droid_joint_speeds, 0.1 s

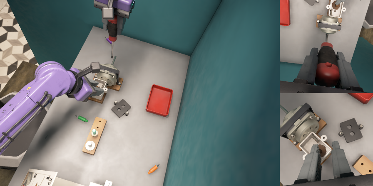R joints 95 43 80 109 57 61 17, 556 -56 117, 44 37 -82, 64 -77 0, 23. L joints 134 -8 28 46 20 -109 137, 597 55 306, -1 1 -100, -97 24 1, 32. Torso joints 748. Camera 640 -404 788, 9 46 -88, 99 6 13

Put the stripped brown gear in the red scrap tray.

[-0.21, -0.09, -0.01, -0.06, -0.16, -0.13, 0.06, 0.76, -0.01, -0.02, 0.01, -0.05, 0.03, -0.06, 0.03, 0.99, -0.010]
